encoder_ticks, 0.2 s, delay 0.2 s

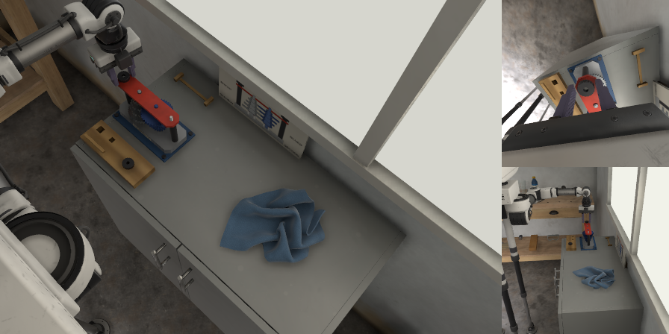R joints -90 92 89 96 -92 -91 94, 636 362 146, 0 0 -100, 99 -15 0, 37. Torso joints 664. Base. Camera 292 -294 1081, 37 25 -90, 67 -73 7
1021,3100,3056,3135,996,1012,3112,37,664,0,0,2048

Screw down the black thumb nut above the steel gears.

1021,3104,3066,3135,992,1022,2525,37,667,0,0,2048
